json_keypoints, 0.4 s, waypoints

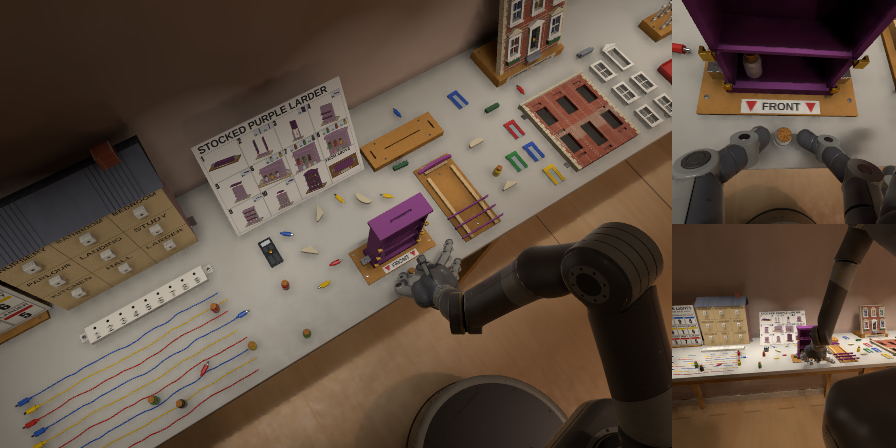R 607 -72 42, 58 -20 -79, -25 -97 6, 28, tips 0 -27 176, 30 119 161, 0 24 178, -30 121 161. Base. Camera 464 342 1300, 28 -26 -92, -68 -74 0
{"arm": {"points": [537.3, -48.6, 136.7, 612.9, -49.3, 40.5, 601.2, -95.4, 43.5], "thumb": [0.0, -26.7, 176.0], "index": [30.3, 118.8, 161.4], "middle": [0.0, 24.2, 178.4], "ring": [-30.3, 120.5, 160.5]}, "base": [0.0, 0.0, 0.000]}

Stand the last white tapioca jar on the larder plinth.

{"arm": {"points": [528.2, -47.1, 128.8, 612.4, -49.1, 40.0, 600.3, -96.0, 42.8], "thumb": [0.0, -27.7, 175.9], "index": [30.3, 123.8, 157.8], "middle": [0.0, 24.5, 178.3], "ring": [-30.3, 124.5, 157.5]}, "base": [-0.3, 0.0, -0.001]}
